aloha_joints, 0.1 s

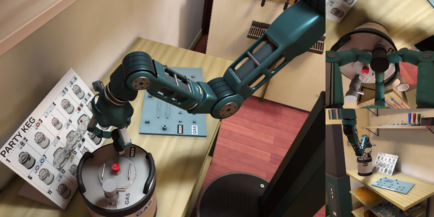R joints -30 35 97 -11 -94 -168, 531 237 1092, 0 -1 -100, -97 -24 1, 29, tips 0 -23 135, 20 11 135, -19 11 134. Torso joints 798. Base. Camera 321 665 1705, 14 -67 -73, -98 -20 0
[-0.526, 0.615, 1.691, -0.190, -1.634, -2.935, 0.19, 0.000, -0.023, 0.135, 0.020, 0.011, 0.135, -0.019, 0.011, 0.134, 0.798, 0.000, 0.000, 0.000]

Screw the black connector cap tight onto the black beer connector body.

[-0.526, 0.612, 1.689, -0.190, -1.631, -2.935, 0.09, 0.000, -0.017, 0.131, 0.009, 0.003, 0.128, -0.010, 0.003, 0.129, 0.798, 0.000, 0.000, 0.000]
